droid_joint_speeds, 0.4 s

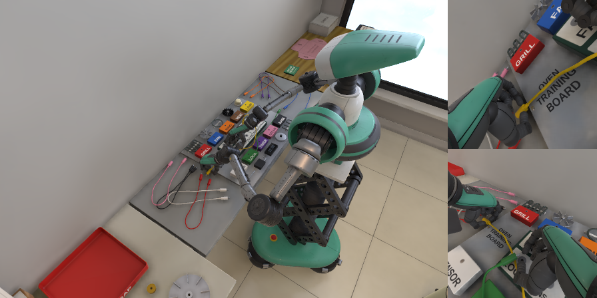R joints 53 27 -83 101 35 -40 73, 400 122 857, -22 50 -84, 93 36 -3, 6, tips 17 32 107, 18 61 106, 6 44 66, -10 42 57, -22 41 52. L joints 7 57 -32 117 15 -63 40, 435 290 825, 1 23 -97, -100 8 0, 5, tips 18 -32 107, 18 -59 108, 7 -45 62, -10 -42 56, -22 -42 51. Torso joints 317. Base. Camera -98 951 1942, 37 -55 -75, -83 -56 0

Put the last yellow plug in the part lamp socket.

[0.23, -0.22, -0.05, 0.16, -0.20, -0.80, 0.03, 0.93, 0.000, 0.000, 0.000, -0.001, 0.003, 0.003, 0.000, -0.001, 0.009, 0.000, -0.001, 0.007, 0.000, -0.002, 0.008, 0.00, -0.02, -0.01, -0.02, -0.02, 0.01, 0.00, 0.94, 0.000, -0.004, -0.001, 0.000, -0.006, 0.000, 0.000, 0.000, 0.013, 0.000, 0.002, 0.015, 0.000, 0.003, 0.011, 0.000, 0.000, 0.000, 0.000]
